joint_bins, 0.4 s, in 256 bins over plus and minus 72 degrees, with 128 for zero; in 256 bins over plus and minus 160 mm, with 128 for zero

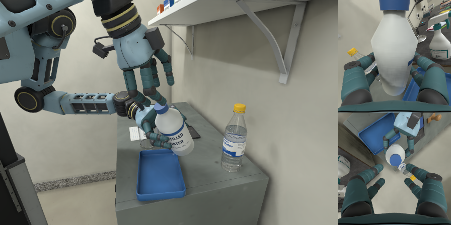R joints 66 -14 -59 78 -126 87 157, 432 228 288, 13 48 -87, -19 87 45, 45, tips 19 -31 131, 19 30 131, -19 30 131, -19 -30 131. L joints -33 -11 25 126 79 -37 -17, 434 300 155, 98 -16 -15, -21 -84 -50, 58, tips 19 36 130, 19 -38 131, -19 -39 131, -19 38 131. Torso joints 863. Camera 640 -81 387, -47 80 -38, 86 51 0

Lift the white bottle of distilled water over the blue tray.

127 127 128 127 127 127 131 103 128 128 128 128 128 128 128 128 128 128 128 128 128 128 128 128 128 128 128 98 128 128 128 128 128 128 128 128 128 128 128 128 128
